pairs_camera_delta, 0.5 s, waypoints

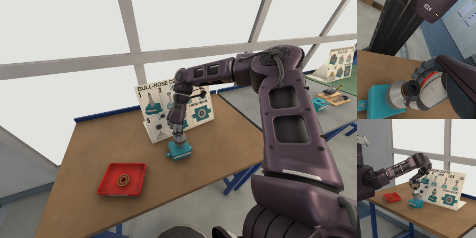R 5 46 490, 0 74 67, -32 63 -70, 34, tips 13 16 104, 20 62 105, 6 62 105, -9 34 55, -18 33 50. Base. Camera 526, 0 -74 -67

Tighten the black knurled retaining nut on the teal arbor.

position x=-1 y=+0 z=+0 rotation rx=+0.2 ry=+0.8 rz=+0.8 grip=-10 thumb thumb_x=+0 thumb_y=+3 thumb_z=+0 index index_x=+0 index_y=-6 index_z=+0 middle middle_x=+0 middle_y=-7 middle_z=+0 ring ring_x=+0 ring_y=+0 ring_z=+0 little little_x=+0 little_y=+0 little_z=+0 | base forward=+0 left=+0 turn_left=+0.0
